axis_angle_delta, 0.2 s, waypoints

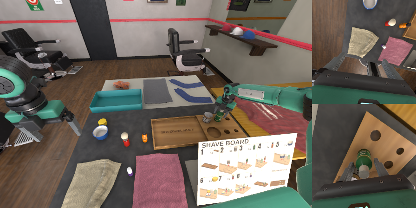R 636 -575 91, 0 0 -100, -82 -58 0, 59. L 421 253 371, 0 0 -100, 0 -100 0, 110. Base. Head -11 41. Camera 139 -17 701, 74 -14 -66, -19 -98 0

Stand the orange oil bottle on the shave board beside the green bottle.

right position: -0.1 0.4 3.4; rotation: -0.26 -0.72 -0.64 0.1
left position: 0.0 0.0 0.0
base: 0.0 0.0 0.0
